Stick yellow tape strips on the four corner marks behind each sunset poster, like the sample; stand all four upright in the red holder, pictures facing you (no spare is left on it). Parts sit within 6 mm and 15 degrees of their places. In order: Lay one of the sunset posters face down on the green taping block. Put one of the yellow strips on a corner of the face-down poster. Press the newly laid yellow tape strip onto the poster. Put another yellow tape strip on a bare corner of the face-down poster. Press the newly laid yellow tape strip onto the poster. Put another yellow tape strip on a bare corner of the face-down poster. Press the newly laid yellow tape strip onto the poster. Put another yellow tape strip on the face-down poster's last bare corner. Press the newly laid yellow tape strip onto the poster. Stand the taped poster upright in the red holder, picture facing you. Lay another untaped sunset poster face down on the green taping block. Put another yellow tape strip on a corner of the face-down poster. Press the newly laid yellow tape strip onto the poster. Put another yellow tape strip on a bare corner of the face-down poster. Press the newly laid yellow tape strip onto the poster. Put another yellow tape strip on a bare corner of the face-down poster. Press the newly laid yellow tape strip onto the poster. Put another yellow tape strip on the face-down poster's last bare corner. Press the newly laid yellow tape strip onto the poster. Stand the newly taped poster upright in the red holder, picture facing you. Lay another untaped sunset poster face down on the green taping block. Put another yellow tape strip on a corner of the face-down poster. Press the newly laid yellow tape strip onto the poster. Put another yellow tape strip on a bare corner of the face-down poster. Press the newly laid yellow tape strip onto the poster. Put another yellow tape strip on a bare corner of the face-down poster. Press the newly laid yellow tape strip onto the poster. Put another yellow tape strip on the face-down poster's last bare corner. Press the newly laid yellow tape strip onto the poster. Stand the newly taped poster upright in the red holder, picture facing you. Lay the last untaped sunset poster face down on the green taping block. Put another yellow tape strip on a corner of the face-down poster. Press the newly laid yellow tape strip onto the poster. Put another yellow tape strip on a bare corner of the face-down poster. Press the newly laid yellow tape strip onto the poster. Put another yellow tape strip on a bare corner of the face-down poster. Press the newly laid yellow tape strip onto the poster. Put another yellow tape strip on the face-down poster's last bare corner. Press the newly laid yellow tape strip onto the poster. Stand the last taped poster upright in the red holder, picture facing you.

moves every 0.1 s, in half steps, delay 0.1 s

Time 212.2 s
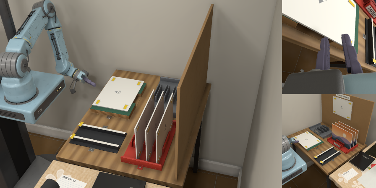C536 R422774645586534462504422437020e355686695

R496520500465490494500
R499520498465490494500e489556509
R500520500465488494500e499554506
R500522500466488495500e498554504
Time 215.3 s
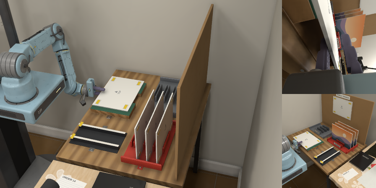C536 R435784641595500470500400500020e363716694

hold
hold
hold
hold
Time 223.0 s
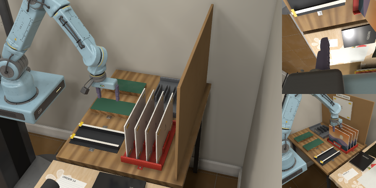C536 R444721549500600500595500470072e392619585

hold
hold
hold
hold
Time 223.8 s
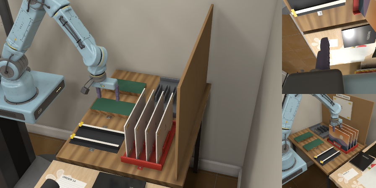C536 R444721549500600500595500470072e392619585

done
